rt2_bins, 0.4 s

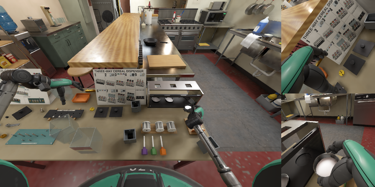R 484 -359 895, 72 7 -69, 16 -99 7, 66, tips 16 7 124, 24 88 125, 6 86 125, -10 43 56, -22 42 51. L 454 385 1065, 1 1 -100, -90 43 0, 96, tips 15 12 123, 21 -106 124, 4 -106 125, -13 -107 122, -28 -104 102. Base. Head 0 45. Camera 87 0 1457, 70 0 -71, 0 -100 0

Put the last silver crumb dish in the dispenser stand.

0 172 112 99 129 128 116 120 128 128 128 128 128 128 128 128 128 128 128 128 128 128 128 128 128 128 128 128 128 0 128 128 128 128 128 128 128 128 128 128 128 128 128 128 128 128 128 128 128 128
